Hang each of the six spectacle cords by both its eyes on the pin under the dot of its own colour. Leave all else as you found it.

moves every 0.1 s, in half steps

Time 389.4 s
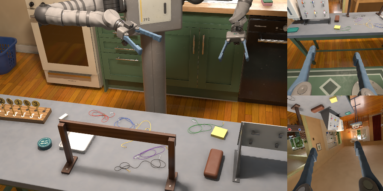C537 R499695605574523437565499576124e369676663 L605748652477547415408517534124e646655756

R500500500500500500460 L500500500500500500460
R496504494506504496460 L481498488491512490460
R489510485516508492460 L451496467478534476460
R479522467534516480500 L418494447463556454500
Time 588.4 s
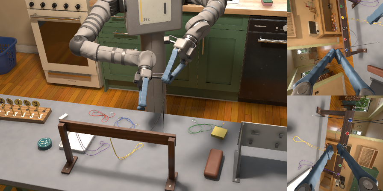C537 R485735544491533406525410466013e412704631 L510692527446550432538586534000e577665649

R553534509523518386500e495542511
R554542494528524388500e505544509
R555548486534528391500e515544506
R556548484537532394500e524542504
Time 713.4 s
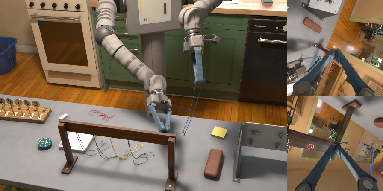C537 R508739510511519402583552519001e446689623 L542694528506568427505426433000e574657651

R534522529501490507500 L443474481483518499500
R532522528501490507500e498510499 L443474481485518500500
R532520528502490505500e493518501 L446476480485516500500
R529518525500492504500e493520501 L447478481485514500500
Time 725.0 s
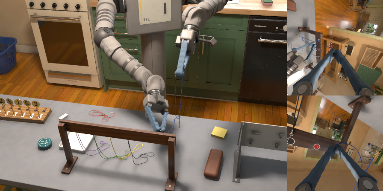C537 R502735505506518402586549514001e444692623 L523682523471550419483414453000e578661650

hold
hold
hold
hold
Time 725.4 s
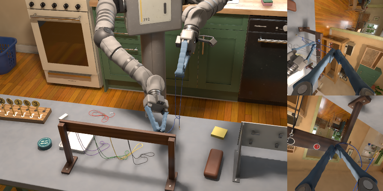C537 R502735505506518402586549514001e444692623 L523682523471550419483414453000e578661650

hold
hold
hold
hold
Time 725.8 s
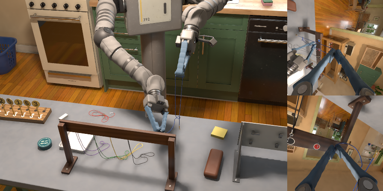C537 R502735505506518402586549514001e444692623 L523682523471550419483414453000e578661650

hold
hold
hold
hold
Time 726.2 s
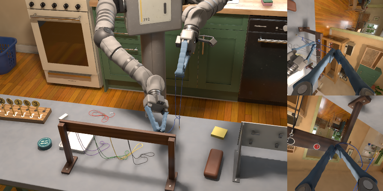C537 R502735505506518402586549514001e444692623 L523682523471550419483414453000e578661650

hold
hold
hold
hold
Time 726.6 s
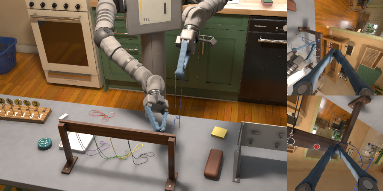C537 R502735505506518402586549514001e444692623 L523682523471550419483414453000e578661650

hold
hold
hold
hold
hold
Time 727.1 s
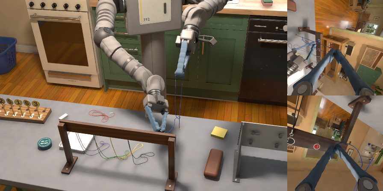C537 R502735505506518402586549514001e444692623 L523682523471550419483414453000e578661650

hold
hold
hold
hold
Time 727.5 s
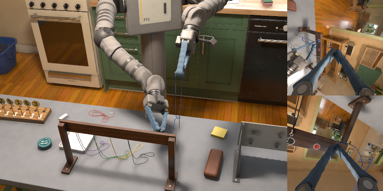C537 R502735505506518402586549514001e444692623 L523682523471550419483414453000e578661650

hold
hold
hold
hold
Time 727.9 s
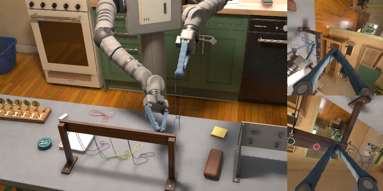C537 R502735505506518402586549514001e444692623 L523682523471550419483414453000e578661650

hold
hold
hold
R503500499 L500500500497498501500
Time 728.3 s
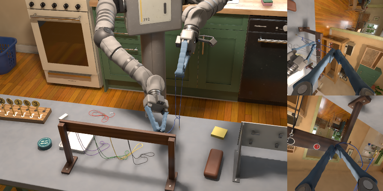C537 R502735505506518402586549514001e444692623 L523682523471550419483414453000e578661650

R505498498 L500500500497496501500
R510498496 L500500500495492502500
R513496495 L498500499493488501500
R513498495 L498502499490484503500
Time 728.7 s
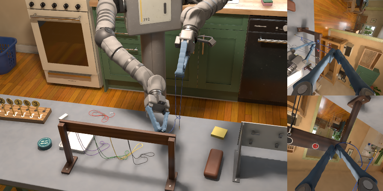C537 R504735505506518402586549514001e446692624 L523682522473548416486412454000e579660651

R509500493 L497502501488482504500
R506504492 L497500501488478504500
R502504490 L497500501486476503500e482468508
R499506491 L497502501487476501500
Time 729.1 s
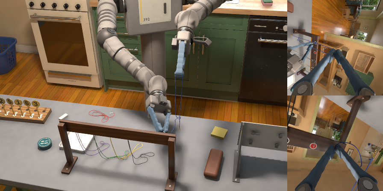C537 R505735503506518402586549514001e448693624 L523683523481543412491410458000e578656652

R497508490 L497502501487476501500
R496508490 L497502501486474503500
R496510488 L497500501486474503500
R496508488 L498500499485474500500
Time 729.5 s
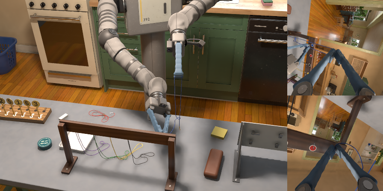C537 R504736501506518402586549514001e449694624 L522683523495535406498406466000e573654652

R497508490 L498500499485476500500
R499504493 L497500501485476500500
L499500502485476500500
L499500502487478499500
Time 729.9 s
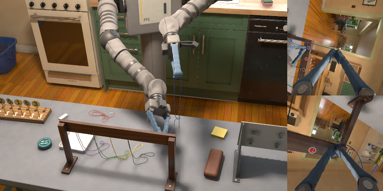C537 R504737500506518402586549514001e451695624 L522683523508527404503404473000e568655651

L499500502490482498500
L499500502492486499500
L499500502494490498500
L500500500496494498500
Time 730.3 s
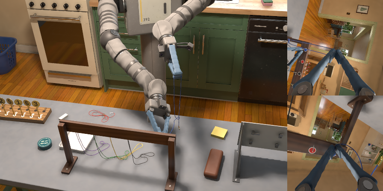C537 R504737500506518402586549514001e451695624 L522683523516522404504402479000e563657650

hold
hold
hold
hold
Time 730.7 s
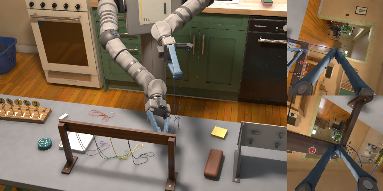C537 R504737500506518402586549514001e451695624 L522683523518521404504402480000e563657650

hold
hold
hold
hold
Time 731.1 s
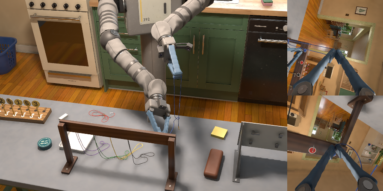C537 R504737500506518402586549514001e451695624 L522683523518521404504402480000e563657650

hold
hold
hold
hold
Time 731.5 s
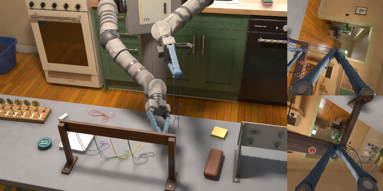C537 R504737500506518402586549514001e451695624 L522683523518521404504402480000e563657650

hold
hold
hold
hold
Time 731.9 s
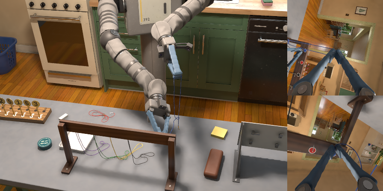C537 R504737500506518402586549514001e451695624 L522683523518521404504402480000e563657650

hold
hold
hold
R500500500500500500510
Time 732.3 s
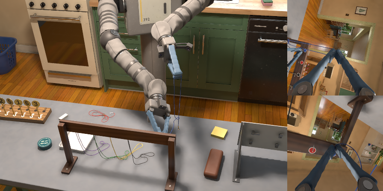C537 R504737500506518402586549514001e451695624 L522683523518521404504402480000e563657650

R500500500500500500507
hold
hold
hold
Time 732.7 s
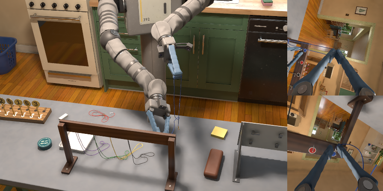C537 R504737500506518402586549514013e451695624 L522683523518521404504402480000e563657650

hold
hold
R500502504
R498504510
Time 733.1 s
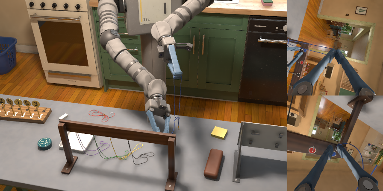C537 R504737500506518402586549514013e451695624 L522683523518521404504402480000e563657650

R497506523501500498500e479488498
R496506535502500494500
R500502552504502484500
R501498565507506473500
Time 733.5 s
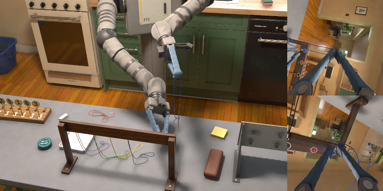C537 R504738505506518402587547514013e446693624 L522683523518521404504402480000e563657650

R506494574511512453500
R510490575514516434500
R513494564516522414500e455520503
R512500550518528399500e470534505
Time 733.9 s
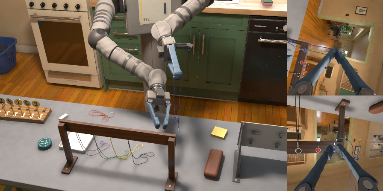C537 R505737517506523403598515509013e436694624 L522683523517521404504402480000e563657650

R511506537518534388500
R512512529517538384500
R511512526516542381500
R512514524516546381500e504564510
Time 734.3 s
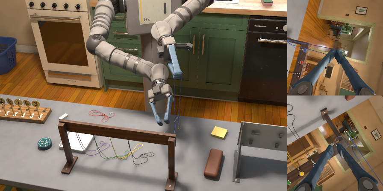C537 R507739523503531405588454488013e434702625 L522683523518521404504402480000e563657650

R512512524516548381500e510562513
R512514524514550382500e514562514
R512512524513552384500
R512512522513554384527
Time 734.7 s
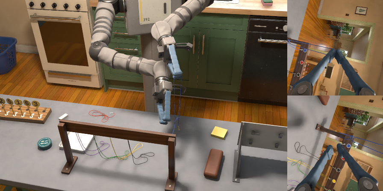C537 R509741527500538407534413465013e436713627 L522683523518521404504402480000e563657650

R518510518512556386500
R523510512512558386500
R530510506510560387500e564550518
R534508501509562389500e572540519
